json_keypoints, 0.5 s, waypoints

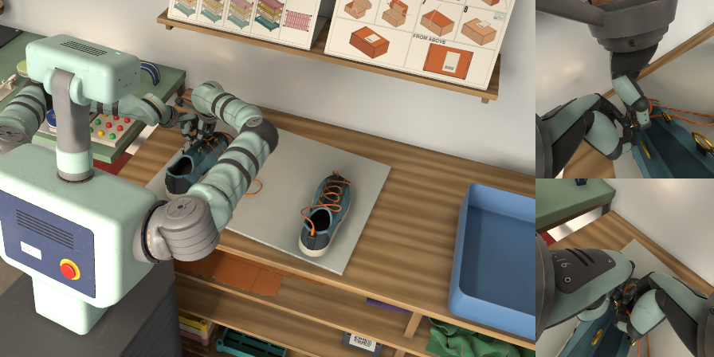R 601 41 78, -34 17 -92, 94 4 -34, 0, tips 15 31 90, 16 46 91, 5 37 57. L 604 61 77, 8 -34 -94, -100 0 -9, 0, tips 15 -32 90, 16 -43 92, 5 -38 53. Base. Camera -445 -619 1123, 66 28 -70, 43 -90 5
{"right": {"points": [641.8, 21.2, 189.2, 591.2, 40.7, 81.6, 610.0, 41.4, 74.8], "thumb": [15.0, 30.6, 90.3], "index": [15.8, 46.4, 90.9], "middle": [5.5, 37.1, 56.7]}, "left": {"points": [593.8, 101.9, 189.6, 593.6, 60.6, 76.5, 613.5, 60.7, 78.2], "thumb": [14.6, -31.8, 90.2], "index": [16.0, -42.7, 91.5], "middle": [5.3, -37.9, 53.2]}, "base": [0.0, 0.0, 0.000]}

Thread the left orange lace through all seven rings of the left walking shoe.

{"right": {"points": [642.3, 20.9, 189.1, 588.8, 40.3, 82.7, 613.2, 41.3, 73.7], "thumb": [15.1, 25.8, 91.0], "index": [15.3, 52.6, 91.4], "middle": [5.5, 36.2, 62.9]}, "left": {"points": [594.0, 101.9, 189.4, 593.8, 60.5, 76.3, 613.7, 60.6, 78.0], "thumb": [16.5, -46.3, 82.2], "index": [20.0, -28.6, 79.4], "middle": [5.3, -37.5, 53.6]}, "base": [0.0, -0.1, 0.000]}
